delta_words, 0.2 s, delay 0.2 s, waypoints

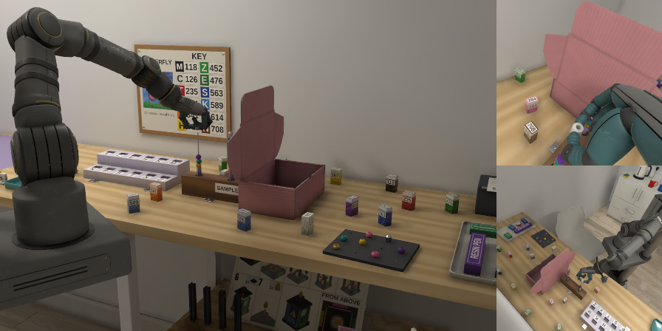R -135 317 1429, 9 90 42, 97 1 -22, 3, tips 14 26 90, 15 47 92, 6 37 57. Base. Camera 498, 0 28 96, 100 1 0

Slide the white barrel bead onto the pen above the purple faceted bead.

R down 9 near 1 close 3t500503499i501497498m500500498 B500500500
